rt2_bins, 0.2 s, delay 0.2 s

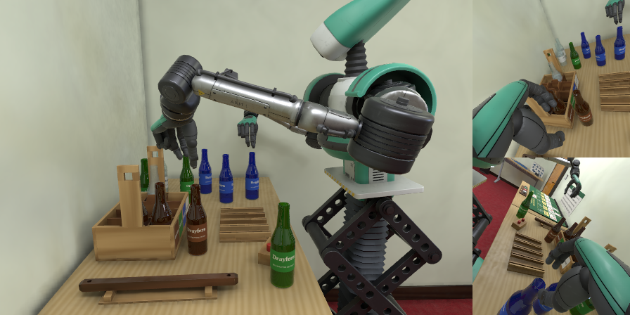R 309 -348 1015, -1 32 -95, 31 90 31, 42, tips 15 18 124, 24 75 125, 6 75 125, -10 40 66, -21 39 59. L 502 252 1093, -13 -29 -95, -50 84 -18, 42, tips 15 -18 124, 23 -75 125, 7 -75 125, -10 -40 66, -22 -39 60. Base. Camera 418 922 1238, -3 -98 -21, -100 4 -1

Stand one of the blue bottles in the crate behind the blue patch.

0 127 128 121 128 128 128 143 128 128 128 128 128 128 128 128 128 128 128 128 128 128 128 128 128 128 128 128 128 143 128 128 128 128 128 128 128 128 128 128 128 128 128 128 128 128 128 128
